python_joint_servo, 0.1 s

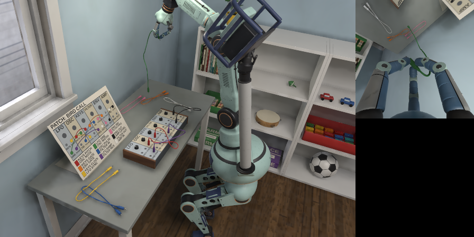R joints 37 -3 62 8 88 -34, 403 -229 1258, 33 -20 -92, 94 5 33, 12, tips 0 -20 148, 11 2 146, -11 2 146. Torso joints 122. Base. Camera 155 1247 1787, 6 -81 -58, -99 -12 7
arm.servo_j([0.640, -0.050, 1.085, 0.145, 1.536, -0.597])
arm.gripper.move(0.012)
arm.move_thumb(0.000, -0.020, 0.148)
arm.move_index(0.011, 0.002, 0.146)
arm.move_middle(-0.011, 0.002, 0.146)
torso.move(0.122)
base.move(0.000, 0.000, 0.000)

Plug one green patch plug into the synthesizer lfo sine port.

arm.servo_j([0.524, -0.137, 1.171, 0.100, 1.487, -0.596])
arm.gripper.move(0.000)
arm.move_thumb(0.000, -0.019, 0.148)
arm.move_index(-0.006, -0.002, 0.138)
arm.move_middle(0.005, -0.003, 0.138)
